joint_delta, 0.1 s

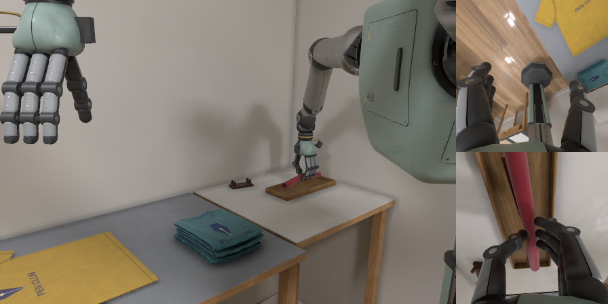R joints 126 80 133 53 15 43 -24, 113 -848 66, -1 2 -100, -66 75 2, 12, tips 0 -17 146, 23 12 147, 0 13 147, -23 14 147. L joints 134 10 -131 76 -72 49 -122, 603 124 440, 0 0 -100, 0 -100 0, 126, tips 0 76 145, 23 -74 147, 0 -74 147, -23 -74 147. Torso joints 821. Base. Camera 354 606 521, 5 -97 -24, -100 -5 0

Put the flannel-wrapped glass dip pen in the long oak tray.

R489502516494486500492488t500508497i500496498m500496499r500496499 L500500499499500500500500 B500500500
